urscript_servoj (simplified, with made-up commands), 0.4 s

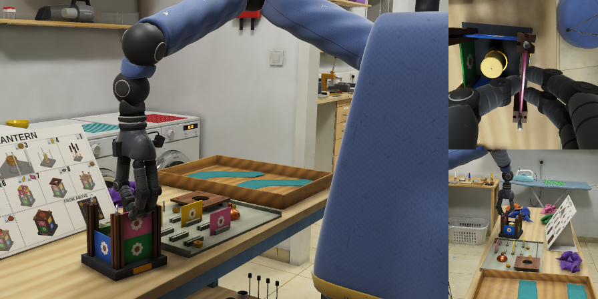R joints 116 7 -109 111 -65 21 22, 602 145 145, -4 1 -100, -99 15 4, 1, tips 0 -13 176, 15 11 178, -15 11 178. Torso joints 627. Camera -242 975 506, 58 -79 -19, -80 -59 2
servoj([2.0290, 0.1157, -1.9010, 1.9294, -1.1400, 0.3656, 0.3891])
rq_move(253)
set_thumb([0.000, -0.013, 0.176])
set_index([0.015, 0.011, 0.178])
set_middle([-0.015, 0.011, 0.178])
set_torso([0.627])

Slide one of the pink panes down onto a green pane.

rq_move(238)
set_thumb([0.000, -0.017, 0.176])
set_index([0.015, 0.015, 0.178])
set_middle([-0.015, 0.016, 0.178])
